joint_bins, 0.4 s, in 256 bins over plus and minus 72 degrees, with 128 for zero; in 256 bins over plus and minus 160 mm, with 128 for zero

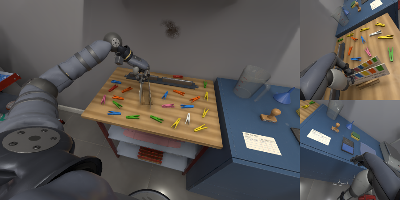R joints -25 61 61 131 77 -95 14, 350 -450 209, 0 0 -100, 100 0 0, 96, tips 15 -12 123, 21 106 124, 4 106 125, -13 107 122, -28 104 102. L joints 50 65 -37 97 92 -74 -28, 536 335 142, 0 0 -100, -65 76 0, 0, tips 14 -38 124, 24 -48 125, 7 -52 125, -10 -40 59, -21 -39 54. Torso joints 687. Base. Head 31 47. Camera 118 40 548, 58 34 -74, 51 -86 0

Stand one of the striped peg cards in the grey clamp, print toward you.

128 128 128 128 128 128 128 255 128 128 128 128 128 128 128 128 128 128 128 128 128 128 128 155 112 127 116 123 106 137 0 129 127 128 128 127 128 128 129 127 127 127 126 127 126 126 128 128 128 128 128 128
